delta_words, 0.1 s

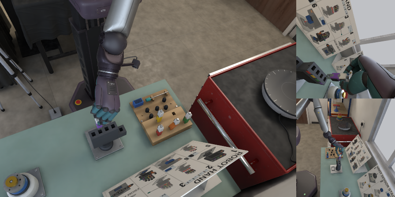R -89 593 296, -48 83 -30, 46 -5 -89, 7, tips 15 31 124, 15 62 125, 7 45 62, -10 43 56, -22 41 51. Base. Camera 839, 9 84 54, 99 -11 0

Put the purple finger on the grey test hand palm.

R left 22 down 18 near 11 tipaway 0 close 7t501514495i502486496r500499500l501499501 B500500500
